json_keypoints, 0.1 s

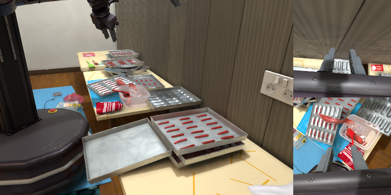R 303 265 371, -12 57 -81, 96 -13 -23, 36. L 488 667 519, 53 38 -76, 69 -71 13, 28. Camera 868 -559 481, -39 84 -38, 91 42 0
{"right": {"points": [317.9, 196.4, 468.5, 276.2, 268.1, 377.3, 330.1, 261.0, 364.2]}, "left": {"points": [424.2, 621.4, 610.6, 504.5, 649.7, 522.6, 470.9, 684.0, 516.3]}}

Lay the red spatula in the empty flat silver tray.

{"right": {"points": [317.7, 196.6, 462.1, 275.9, 268.3, 371.0, 329.8, 261.2, 357.9]}, "left": {"points": [423.5, 620.5, 603.6, 503.8, 648.8, 515.7, 470.3, 683.1, 509.4]}}
